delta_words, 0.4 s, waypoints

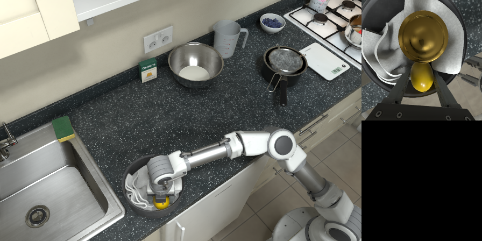R -20 1014 421, 0 100 6, 100 0 2, 54. Camera 1059, 4 80 60, 100 -5 0

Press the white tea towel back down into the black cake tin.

R up 21 away 1 tipaway 0 open 14
